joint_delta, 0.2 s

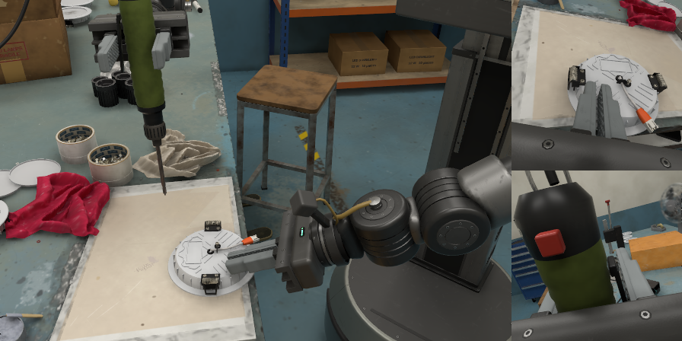R joints 88 44 -109 84 28 3 -88, 756 -195 1123, 72 68 11, 69 -73 -2, 43. L joints 72 4 -115 56 7 3 86, 690 -117 823, 45 -79 -41, -87 -50 -1, 4. Torso joints 710. Camera 1069 211 1327, -65 -50 -57, -61 79 0

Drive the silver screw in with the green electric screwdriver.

R496494491535486464479497 L498497498493494503502503
